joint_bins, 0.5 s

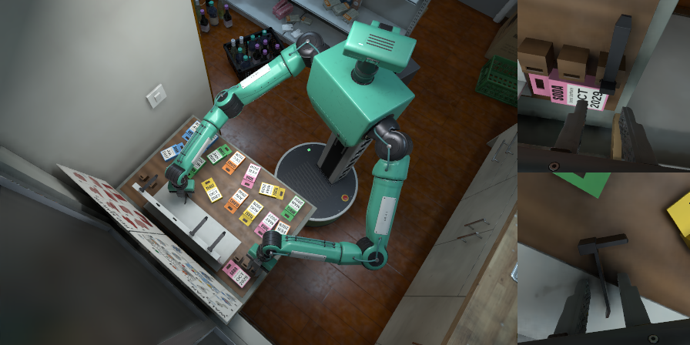R joints 65 10 -65 40 62 -77 -32, 788 -134 31, 7 9 -99, -84 54 -1, 30. L joints 46 43 -53 94 34 -80 60, 697 320 91, 47 16 -87, -32 95 0, 34. Torso joints 742. Base. Camera 745 407 1441, -20 -30 -93, -85 53 1

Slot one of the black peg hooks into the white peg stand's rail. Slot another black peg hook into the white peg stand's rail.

130 128 126 129 131 126 121 0 128 128 128 128 128 128 128 79 128 128 128 128
